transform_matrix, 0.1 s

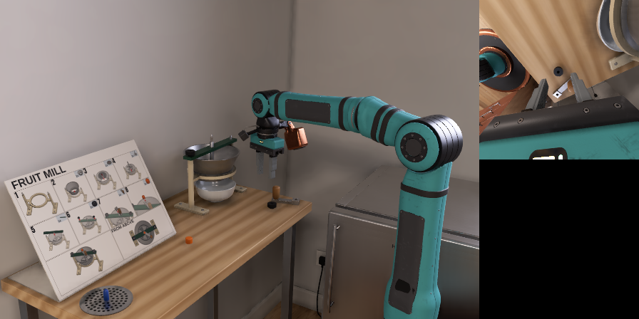R 463 -367 127, 1 1 -100, 74 -67 0, 45. Camera 319 1207 689, 14 -94 -31, -99 -15 1
matrix: 0.669 0.743 0.007 0.463 0.743 -0.669 0.007 -0.367 0.010 0.001 -1.000 0.127; gripper: 0.045

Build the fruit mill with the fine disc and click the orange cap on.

matrix: 0.649 0.761 0.000 0.441 0.761 -0.649 -0.003 -0.376 -0.002 0.002 -1.000 0.067
